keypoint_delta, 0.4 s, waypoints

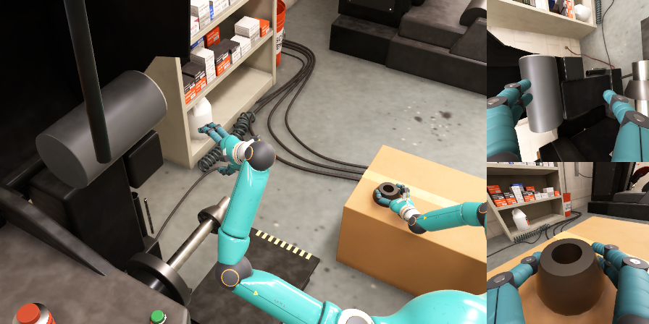R 521 1527 1441, -24 25 94, 97 5 23, 73, tips 0 -45 145, 12 43 147, -12 46 146. L -110 975 1088, -53 51 68, 32 86 -40, 110, tips 0 64 146, 12 -63 147, -12 -63 147. Camera 1925, -2 69 73, 100 3 0

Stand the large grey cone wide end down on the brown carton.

R497514497517505503488499496t500523497i500479497m500475497 L500500500498496502501504498t500500500i500501500m500500500
